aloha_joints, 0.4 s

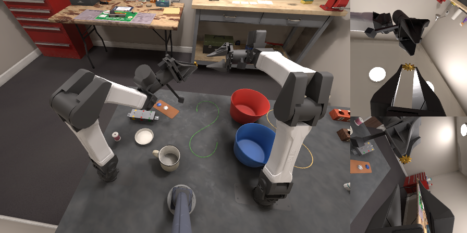R joints 9 30 74 18 15 70, 489 -53 278, 6 99 -13, 19 12 98, 42. L joints 26 7 133 -76 66 27, 443 12 275, 55 -74 39, 83 49 -25, 28. Camera -86 10 637, 60 8 -80, 14 -99 0
[0.458, 0.124, 2.330, -1.327, 1.143, 0.473, 0.37, 0.161, 0.527, 1.288, 0.307, 0.257, 1.214, 0.56]

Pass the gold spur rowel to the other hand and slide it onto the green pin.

[0.458, 0.124, 2.329, -1.327, 1.143, 0.473, 0.34, 0.172, 0.521, 1.307, 0.283, 0.258, 1.237, 0.56]
